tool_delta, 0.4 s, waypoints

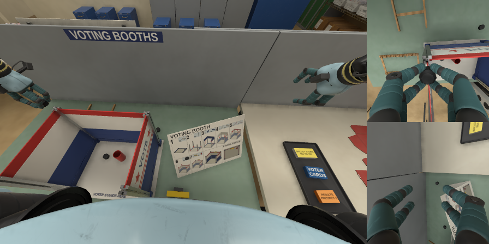R 425 299 336, 11 85 52, -6 52 -85, 56, tips 19 -37 131, 19 36 131, -19 36 131, -19 -36 131. L -585 373 346, 0 100 0, 99 0 -13, 8, tips 19 12 130, 19 -12 130, -19 -11 130, -19 10 130. Base. Camera 778, 0 83 56, 100 0 0

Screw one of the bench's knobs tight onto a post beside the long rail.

R500500500500500500501t500499500i500500500m500500500r500499500 L514499522500500500492t499490496i500517492m500516493r500483492 B500500500
